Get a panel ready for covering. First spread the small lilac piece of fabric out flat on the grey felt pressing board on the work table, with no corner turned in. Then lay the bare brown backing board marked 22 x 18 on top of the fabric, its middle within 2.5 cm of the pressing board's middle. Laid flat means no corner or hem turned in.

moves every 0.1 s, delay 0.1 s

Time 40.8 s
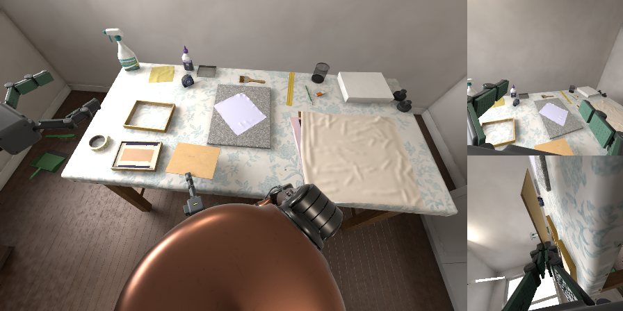C560 R456707347469509594498599490002e558700317 L410585344547514587586513451138e359631221

R523482554495514502500e504493514
R523488555497515502500e500494512
R524494557498516501500e497494512
R525498558498517501500e495495511
R525499558498517502500e493495512
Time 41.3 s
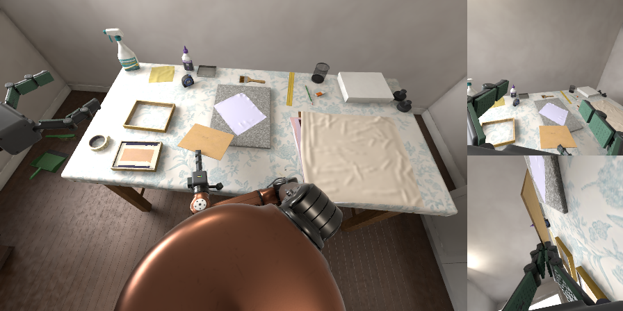C560 R467701372490515598492598484002e559697323 L410585344547514587586513451138e359631222

R525499557499517502500e490495512
R525500557499517501500e488494513
R524500557498517501500e486493514
R524500558498517501500e483492515
R524500558498517502500e481491516
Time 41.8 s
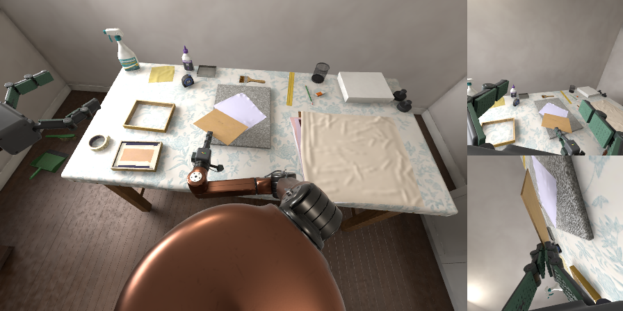C560 R478701398516518597486598484002e553694329 L410585344547514587586513451138e359631221

R524500557498517502500e480489517
R524501555498516501500
R523504553498514501500
R521509548499511501500
R518513543500507501500
